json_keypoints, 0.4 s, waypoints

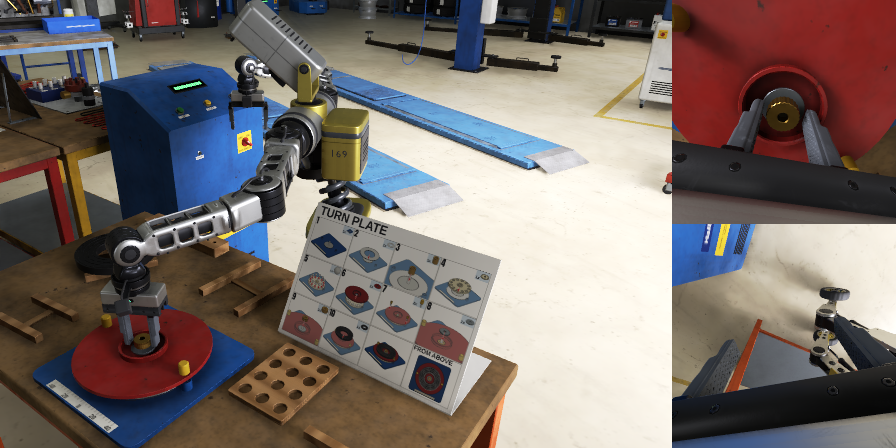R 341 -322 182, 1 0 -100, -97 -26 0, 104. L 199 730 71, 0 0 -100, 99 11 0, 43. Base. Camera -359 1551 793, 18 -87 -45, -98 -21 1
{"right": {"points": [340.1, -321.3, 302.1, 400.8, -305.5, 182.4, 280.8, -338.0, 181.8]}, "left": {"points": [199.0, 729.9, 190.7, 230.6, 733.0, 70.7, 167.5, 726.1, 70.7]}, "base": [0.0, 0.0, 0.000]}

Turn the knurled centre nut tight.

{"right": {"points": [340.1, -321.4, 302.0, 400.8, -305.5, 182.3, 280.7, -338.0, 181.7]}, "left": {"points": [198.1, 730.1, 190.9, 214.1, 757.7, 70.9, 183.3, 702.2, 70.9]}}
